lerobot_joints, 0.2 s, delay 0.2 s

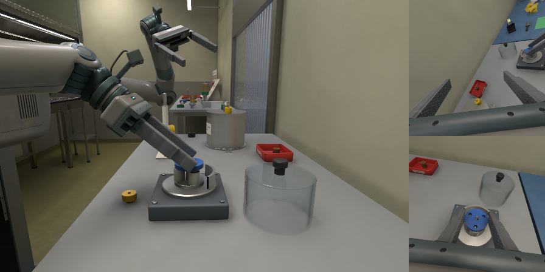R joints 88 39 -87 123 -137 74 73, 681 -91 941, 73 23 -65, 31 -95 0, 55. L joints 67 52 -19 131 -110 90 10, 600 262 1172, 81 -38 -44, -56 -74 -37, 128. Torso joints 592. Base. Camera 822 -513 1088, -25 94 -22, 97 25 0
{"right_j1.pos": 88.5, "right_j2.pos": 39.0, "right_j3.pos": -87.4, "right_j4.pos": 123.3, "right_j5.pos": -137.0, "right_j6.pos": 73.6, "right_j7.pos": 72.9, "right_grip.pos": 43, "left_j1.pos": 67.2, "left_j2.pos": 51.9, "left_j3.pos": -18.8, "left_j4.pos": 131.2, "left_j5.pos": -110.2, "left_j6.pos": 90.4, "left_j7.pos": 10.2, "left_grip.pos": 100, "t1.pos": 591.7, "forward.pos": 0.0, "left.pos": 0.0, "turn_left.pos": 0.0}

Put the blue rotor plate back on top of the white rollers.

{"right_j1.pos": 88.0, "right_j2.pos": 39.1, "right_j3.pos": -87.5, "right_j4.pos": 123.3, "right_j5.pos": -137.5, "right_j6.pos": 73.4, "right_j7.pos": 72.9, "right_grip.pos": 36, "left_j1.pos": 67.2, "left_j2.pos": 51.9, "left_j3.pos": -18.8, "left_j4.pos": 131.2, "left_j5.pos": -110.3, "left_j6.pos": 90.4, "left_j7.pos": 10.2, "left_grip.pos": 100, "t1.pos": 591.7, "forward.pos": -0.1, "left.pos": 0.1, "turn_left.pos": 0.0}
